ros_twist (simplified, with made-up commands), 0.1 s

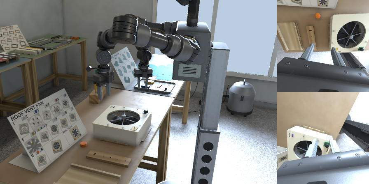R 321 -59 227, 0 1 -100, -94 -35 -1, 38. L 470 326 311, -1 0 -100, -42 -91 0, 56. Base. Camera 113 1628 878, 13 -92 -38, -99 -15 3

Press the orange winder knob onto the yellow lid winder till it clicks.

right_twist: {linear: {x: 0.074, y: -0.199, z: 0.166}, angular: {x: 0.00, y: 0.00, z: 0.00}}
right_gripper: {position: 0.038}
left_twist: {linear: {x: 0.105, y: 0.014, z: -0.235}, angular: {x: -0.02, y: -0.01, z: 0.38}}
left_gripper: {position: 0.058}
cmd_vel: {linear: {x: 0.000, y: 0.000}, angular: {z: 0.00}}
